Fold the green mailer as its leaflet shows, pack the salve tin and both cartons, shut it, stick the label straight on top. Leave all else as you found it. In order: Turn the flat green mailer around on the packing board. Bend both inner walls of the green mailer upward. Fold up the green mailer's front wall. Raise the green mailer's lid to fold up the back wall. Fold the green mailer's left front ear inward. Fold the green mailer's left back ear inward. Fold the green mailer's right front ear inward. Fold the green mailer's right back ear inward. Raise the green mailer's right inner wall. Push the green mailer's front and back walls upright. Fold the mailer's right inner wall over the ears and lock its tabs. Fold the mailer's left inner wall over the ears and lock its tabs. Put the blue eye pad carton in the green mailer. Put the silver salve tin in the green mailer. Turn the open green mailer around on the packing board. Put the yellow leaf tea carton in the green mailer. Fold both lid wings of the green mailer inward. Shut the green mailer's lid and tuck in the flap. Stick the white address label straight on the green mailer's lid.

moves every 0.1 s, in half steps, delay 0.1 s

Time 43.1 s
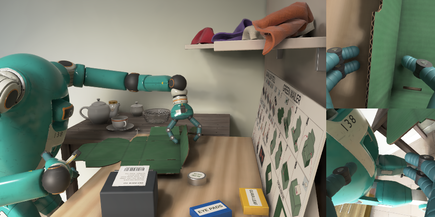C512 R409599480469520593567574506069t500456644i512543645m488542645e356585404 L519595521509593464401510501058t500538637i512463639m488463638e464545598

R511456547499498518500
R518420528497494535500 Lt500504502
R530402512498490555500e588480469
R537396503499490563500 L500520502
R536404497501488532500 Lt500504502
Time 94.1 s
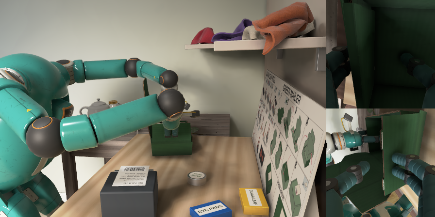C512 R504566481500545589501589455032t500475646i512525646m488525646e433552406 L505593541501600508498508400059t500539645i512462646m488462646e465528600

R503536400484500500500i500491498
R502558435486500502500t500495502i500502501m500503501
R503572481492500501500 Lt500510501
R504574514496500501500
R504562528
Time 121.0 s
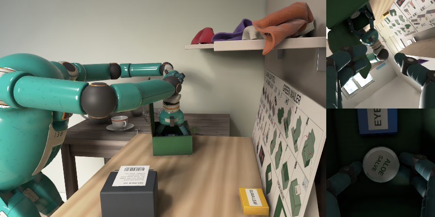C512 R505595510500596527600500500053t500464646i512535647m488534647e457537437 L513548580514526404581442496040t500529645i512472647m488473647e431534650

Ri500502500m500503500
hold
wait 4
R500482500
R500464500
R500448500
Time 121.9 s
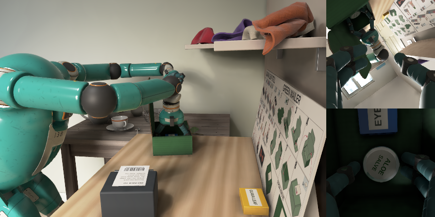C512 R505593510500596527600500500060t500460646i512538647m488538647e457537437 L513548580514526404581442496040t500529645i512472647m488473647e431535650

R500442500
R502442500498500500500
R506448501496500501500t500504500i500496500m500496500
R514462502492500501500t500512500i500488500m500488500
R523478503490500500500t500512500i500488500m500488500
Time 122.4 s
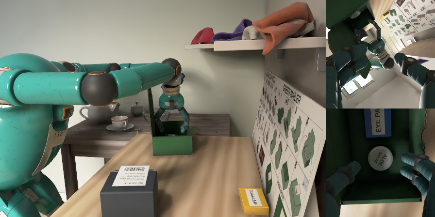C512 R506579510500597526600500500059t500461646i512538647m488538647e458529438 L513548580514526404581442496040t500529645i512472647m488473647e431535650

R531488505488500500500t500512500i500488500m500488500
R535492505488500500500t500509500i500491500m500492500
R533498503488500500500t500504499i500496499m500497499
R533500503488500500500t500503500i500496500m500497500
R531500503488500500500t500502499i500498499
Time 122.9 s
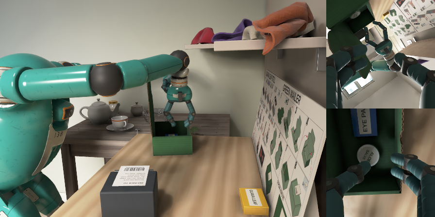C512 R513575510500599517600500500029t500476646i512523647m488523647e461525450 L513548580514526404581442496040t500529645i512472647m488473647e431535650

R527502504488500500500t500506499i500496499m500496499
R523504505490500500500t500501500i500499500m500499500
R519506503490500500500t500503499i500497499m500497499
R512510502488500498500t500500501i500498501m500498501
R507510503488500498500t500502500i500499500m500499500
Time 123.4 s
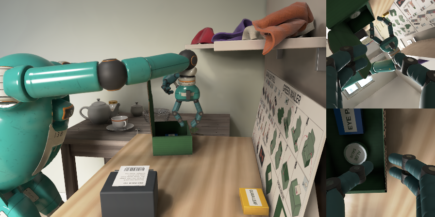C512 R521576511499600506600501500022t500480645i512520646m488520646e462523463 L513548580514526404581442496040t500529645i512472647m488473647e431535650

Rt500505499i500497499m500496499
R502502500498500500500t500500501i500499500m500499500
Ri500500501
Rt500497501i500501501
R498502500t500503500i500497500m500497500
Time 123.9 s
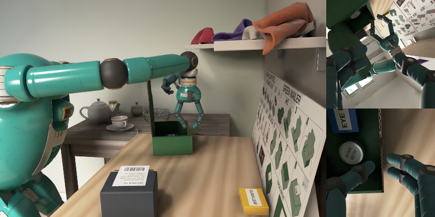C512 R522577511500600500600500500018t500482646i512517646m488518646e462523467 L513548580514526404581442496040t500529645i512472647m488473647e431535650

R498518500t500504498i500498499m500498499
R500534500t500511496i500492498m500493498
R500538500500502500500t500503499i500498499m500498499
R500530500t500507497i500494498m500494498
R500518498t500497502i500501501m500501501
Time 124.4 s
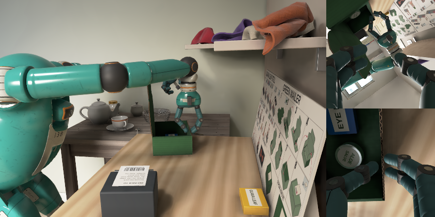C512 R522582511500600500600500500008t500488643i512513646m488514645e462526467 L513548580514526404581442496040t500529645i512472647m488473647e431535650

Rt500503499i500497499m500497499
Rt500508497i500493498m500494498
Rt500500502i500499501m500499501
Rt500496503i500502502m500500502
Rt500501500i500498500m500499500
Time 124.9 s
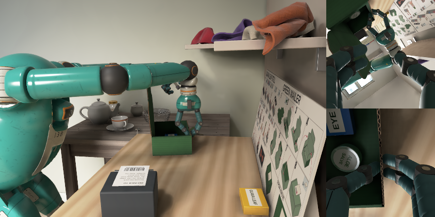C512 R522585511500600500600500499001t500492643i512510645m488510645e462527466 L513548580514526404581442496040t500529645i512472647m488473647e431535650

Rt500514494i500489496m500490496
Rt500521488i500483492m500484492
Rt500518490m500486494
Ri500485493m500486494
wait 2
R498498498500504500500
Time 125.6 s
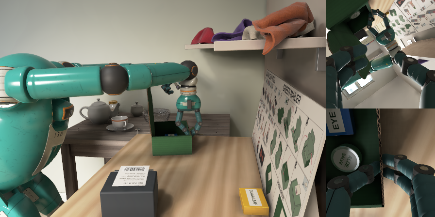C512 R522585511500600500600500499000t500494643i512508645m488508645e462527466 L513548580514526404581442496040t500529645i512472647m488473647e431535650

R493496493500510500500
R485496482500526500500
R474498472500542502500
R460498463502558502500
R450500461502570500500
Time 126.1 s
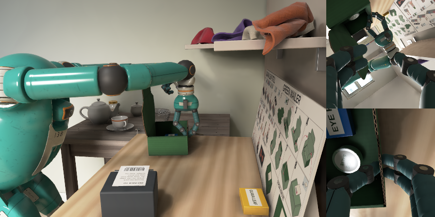C512 R518585507500600499598500481000t500494643i512507645m488509645e462527459 L513548580514526404581442496040t500529645i512472647m488473647e431535650

R438498461500580500500
R428498466500588502500
R423500475500590502500
R421500484502590502500
R422500493502590502500
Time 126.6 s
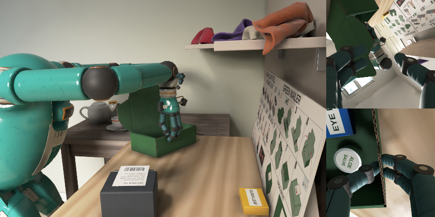C512 R501585498501600500559499419000t500494643i512507645m488509645e457526437 L513548580514526404581442496040t500529645i512472647m488473647e431535650

R424500503500590502500e485488468
R425500513501590504500
R430498521500590502500
R436500530500590502500
R443500535502590502500
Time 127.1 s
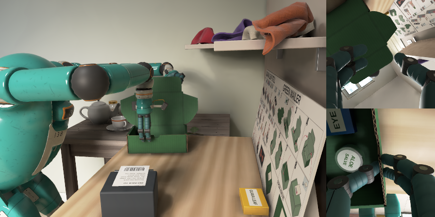C512 R482585499500600500487500401000t500494643i512507645m488509645e454525430 L513548580514526404581442496040t500529645i512472647m488473647e431534650

R452500542502590500500
R460498546500590500500m500485493
R471498547500590502500
R479500546502588502500e514494540
R488500542502580502500
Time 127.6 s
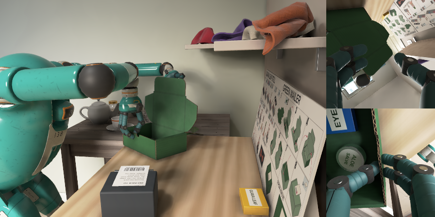C512 R468585511500600500413500450000t500494643i512507645m488509645e457525437 L513548580514526404581442496040t500529645i512472647m488473647e431534650

R495500537500572500500
R500500528500558500500
R503500520500542500500
R503500510500524500500
R501502504500512500500
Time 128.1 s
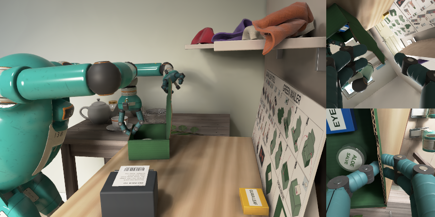C512 R466585519500600500400500504000t500494643i512507645m488509645e460524445 L513548580514526404581442496040t500529645i512472647m488473647e431535650

hold
hold
hold
L492494473500502500500
L483486442500504498500
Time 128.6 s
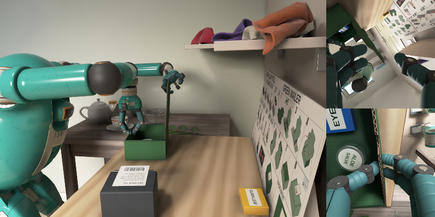C512 R467585520500600500401500513000t500494643i512507645m488509645e460524446 L513548580514526404581442496040t500529645i512472647m488473647e431535650

L476478419499506496500
L472476407
L469476401500504498500
L471480399500506498500e522490485
L477484398
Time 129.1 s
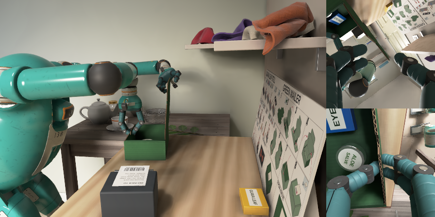C512 R467585520500600500401500513000t500494643i512507645m488509645e460524446 L506543559510526404580440493040t500529645i512472647m488473647e433534649

L483490397500502498500
L490498404
L496504420500502498500
L500506443500504488500
L501508465502508473500
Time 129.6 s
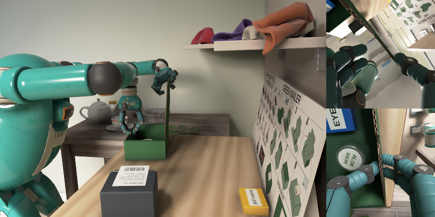C512 R467585520500600500401500513000t500494643i512507645m488509645e460524446 L502541534508525404579439491040t500529645i512472647m488473647e443534640

L500510488504514449500
L496512503507518428500
L491512507508522420500
L485510506506522420500
L483516507506522420500t500499500e487528508
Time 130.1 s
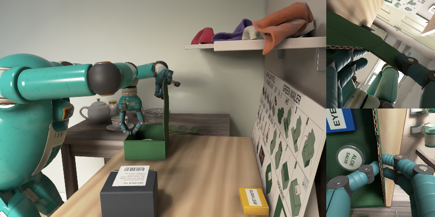C512 R467585520500600500401500513000t500494643i512507645m488509645e460524446 L501543529507526404536409479041t500530645i512472647m488473647e444540638

Ri500487494m500484492 L485524506507520424500
L487534506506516434500t500498500
L488542504506512448500
L492550503504506473500t500497500i500493501
L496548503501502496500t500496500i500491502
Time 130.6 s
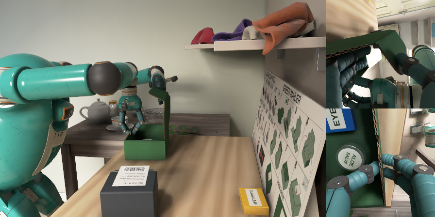C512 R467585520500600500401500513000t500494643i512507645m488508645e460524446 L496549530508525404473408473039t500532646i512478646m488473647e441548640

L498514510t500495499i500490501
R502500500 L498474525t500493499i500491501
L500462555
L501470573t500493499
L500486553i500499500
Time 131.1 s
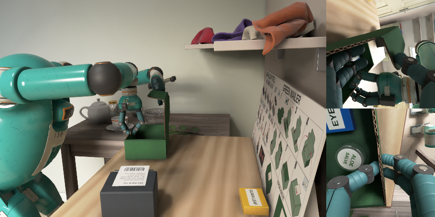C512 R467585520500600500401500513000t500494643i512507645m488509645e460524446 L495549536508526404470408473042t500530646i512468647m488473647e437548643

Lt500500499i500503500
Lt500503500i500504500
hold
Rt500513494i500490496m500488495 L500498500t500497501i500504500m500504500
Rt500504498i500497499m500496498 L499494506i500506500
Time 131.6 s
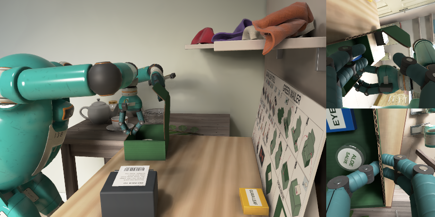C512 R467585520500600500401500513000t500494643i512507645m488508645e460524446 L495547542508526404471408473039t500528645i512470647m488473647e434547646

Rt500499500i500501500m500501500 L500490510502502498500t500499500i500502500m500501500
R500498500t500498500i500502500m500502500 L498484514513512482500t500495499i500506499m500505499
R500494500t500501500i500500499m500499500 L498478516527524466500t500499500i500503500m500501500
R499472494t500500499i500501500m500501500 L503476518536532454500m500501500
R502450484t500494500i500506500m500506500 L505476518539536450500
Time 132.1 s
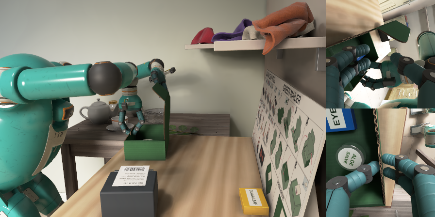C512 R467585520500600500401500513001t500491644i512510645m488510645e460524446 L495544545503535406456416468029t500523645i512477647m488477646e436543645

R506448457t500481500i500516501m500518500 L511478517541536447500t500501500e536450472
R511458426500498500500t500473501i500524501m500526500 L518482515541536447500
R512478405498490498500t500471501i500528501m500529501 L524488509541536447500
R513494397493482497500t500472501i500529500m500528501 L525498504541538449500
R515500395489474496500t500473501i500529500m500527501 L522502501544540455500
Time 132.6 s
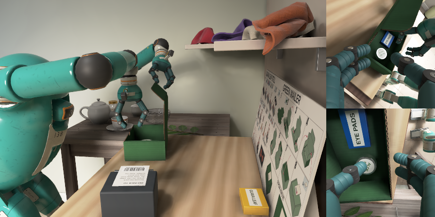C512 R469574506501600500400501510049t500466645i512531647m488534646e455518433 L498540550500567425413463467030t500524646i512477647m488477647e446532637

R515502395489470496500t500478500i500523500m500520500e455490430 L520504497545542463500
R515500395489468496500m500512499e449486431 L515508494549544475500
R513500395487468494500 L511512490551544486500
R511498395487468494500 L507510491538532494500
R508496394489468496500 L501512494520516499500
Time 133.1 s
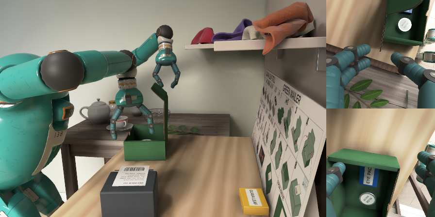C512 R473574477507599491402505482108t500437646i512562647m488562647e442516412 L503542550500592460400499500030t500524646i512477647m488477647e457522622

R507490396489466496500
R511486397489466494500
R530488404489468494500
R552492415487468494500
R573496431487468494500e489498494 L502502500500500500500
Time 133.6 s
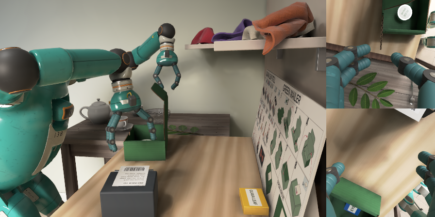C512 R477571448516598485412507452109t500436645i512563647m488563647e423514397 L503543549498595469400500507030t500524646i512477647m488477647e459520618

R587498445489468492500e505498503
R592498452488470488500
R592498452488470486500
R594502452490470485500
R594508454490470485500
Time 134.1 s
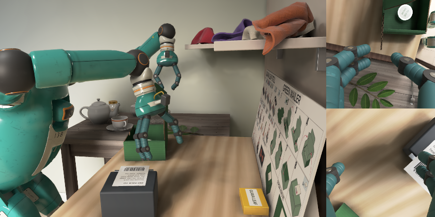C512 R497570433527594481428506430109t500436645i512563647m488563647e424515398 L503544549498595469400500507030t500524646i512477647m488477647e459521618

R594514454488468486500
R592520454488468486500
R592530454490470485500
R592540454490470485500
R588540454490470485500
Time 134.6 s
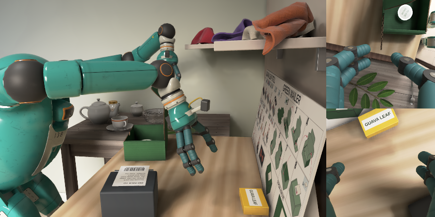C512 R525575419545588483455506411109t500436645i512563647m488563647e430521401 L503543549498595469400500507030t500524646i512477647m488477647e459521618

R581534460490470485500
R566520468490470485500
R549510476490472485500
R527504488495482491500
hold
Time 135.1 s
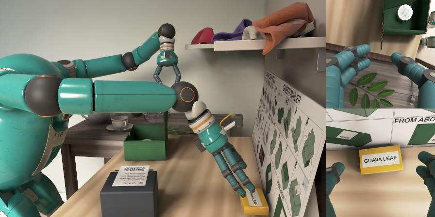C512 R545582408559580489482500402109t500436645i512563647m488563647e437529406 L503543549498595469400500507030t500524646i512477647m488477647e459521618

R502500502
hold
R502504502
R508518501501498508500
R514534500503498518500
